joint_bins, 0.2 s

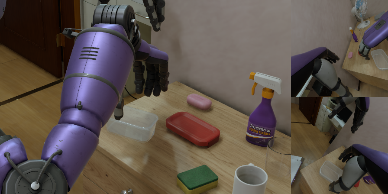R joints 59 38 -52 129 68 -81 11, 566 -97 118, 0 -2 -100, 42 91 -1, 129, tips 26 4 218, 37 159 220, 7 160 219, -22 161 213, -47 160 190. L joints 85 34 -62 142 63 -117 91, 539 163 253, 0 0 -100, -100 0 0, 168, tips 26 19 216, 37 -182 218, 7 -183 219, -22 -184 213, -49 -181 180. Torso joints 405. Camera 599 -1333 860, 1 86 -51, 100 1 3

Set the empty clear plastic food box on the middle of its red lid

127 128 128 127 129 129 124 196 128 128 128 128 128 128 128 128 128 128 128 128 128 128 128 128 128 128 128 128 128 128 255 128 128 128 128 128 128 128 128 128 128 128 128 128 128 128 128
